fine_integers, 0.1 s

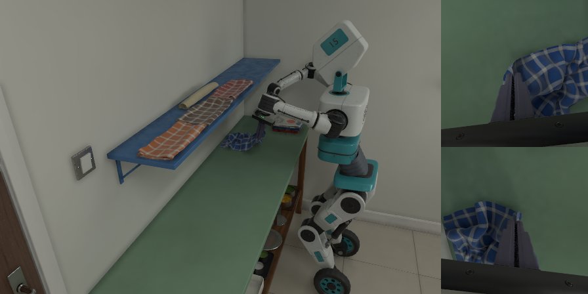R 529 -163 107, 24 -4 -97, -95 17 -24, 3. L 497 19 107, 25 -3 -97, 96 -11 25, 3. Base. Camera -185 1813 999, 41 -79 -44, -89 -45 -4
52881,-16334,10696,-19045,22777,-2820,270,49722,1874,10727,21903,19583,2431,263,0,0,0

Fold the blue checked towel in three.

50097,-16062,13497,-19671,22292,-2781,480,47392,2817,13531,21637,20041,2343,447,29,-9,-1
